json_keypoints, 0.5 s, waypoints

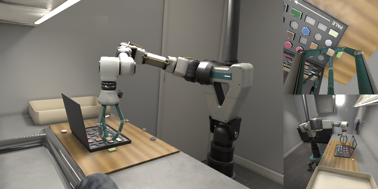R 608 -140 891, 0 1 -100, 5 100 1, 24, tips 0 -17 199, 17 9 199, -16 10 199. Base. Camera 968 600 1228, -57 -80 -18, -82 57 4
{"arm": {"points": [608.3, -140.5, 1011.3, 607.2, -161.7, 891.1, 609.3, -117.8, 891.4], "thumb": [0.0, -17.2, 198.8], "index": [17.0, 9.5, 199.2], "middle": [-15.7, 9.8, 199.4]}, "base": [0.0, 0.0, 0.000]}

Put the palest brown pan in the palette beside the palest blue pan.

{"arm": {"points": [622.6, -157.4, 1003.3, 622.8, -171.6, 883.2, 623.5, -142.5, 883.3], "thumb": [0.0, -12.3, 197.2], "index": [7.9, 6.0, 196.8], "middle": [-7.8, 4.7, 196.4]}, "base": [0.0, 0.6, 0.000]}
